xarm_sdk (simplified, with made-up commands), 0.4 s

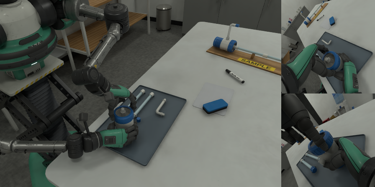R 493 33 52, -18 93 -33, 98 20 1, 43, tips 15 17 123, 22 76 124, 4 75 124, -12 80 121, -28 83 109. L 493 13 126, -1 -3 -100, -37 -93 3, 68, tips 14 -6 124, 24 -90 125, 6 -88 125, -10 -40 64, -21 -40 58. Base. Camera 858 -426 667, -42 66 -63, 86 51 -4
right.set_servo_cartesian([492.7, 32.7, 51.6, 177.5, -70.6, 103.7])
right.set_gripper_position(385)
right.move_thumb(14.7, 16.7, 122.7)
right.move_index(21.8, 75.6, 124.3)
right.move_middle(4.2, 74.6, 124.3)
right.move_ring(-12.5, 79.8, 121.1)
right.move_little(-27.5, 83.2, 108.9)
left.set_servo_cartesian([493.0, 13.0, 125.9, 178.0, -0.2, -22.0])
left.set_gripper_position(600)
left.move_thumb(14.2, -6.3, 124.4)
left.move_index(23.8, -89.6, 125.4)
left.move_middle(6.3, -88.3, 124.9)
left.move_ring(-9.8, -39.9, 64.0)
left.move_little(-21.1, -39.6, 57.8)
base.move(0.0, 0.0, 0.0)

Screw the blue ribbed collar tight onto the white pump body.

right.set_servo_cartesian([492.5, 33.1, 51.5, 177.4, -70.3, 103.7])
right.set_gripper_position(254)
right.move_thumb(18.9, 62.7, 106.7)
right.move_index(20.4, 50.5, 119.0)
right.move_middle(4.8, 58.9, 117.8)
right.move_ring(-12.1, 70.3, 119.6)
right.move_little(-27.9, 79.3, 109.5)
left.set_servo_cartesian([493.9, 15.9, 125.6, 177.7, -1.3, -62.4])
left.set_gripper_position(460)
left.move_thumb(17.7, -44.6, 117.4)
left.move_index(22.8, -68.6, 124.4)
left.move_middle(6.0, -68.2, 121.9)
left.move_ring(-9.8, -39.9, 60.2)
left.move_little(-20.9, -39.7, 54.2)
base.move(0.1, -0.1, 0.0)
